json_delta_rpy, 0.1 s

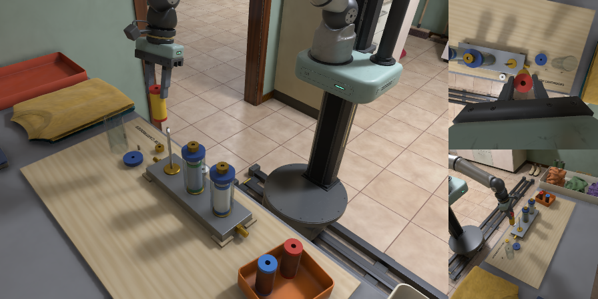R 760 -54 251, 25 7 -97, 27 -96 0, 36. Base. Camera 1173 619 688, -54 -56 -63, -73 69 1

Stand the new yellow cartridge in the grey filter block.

{"arm": {"position": {"x": 5.1, "y": 15.7, "z": 8.7}, "grip": 0.25}}
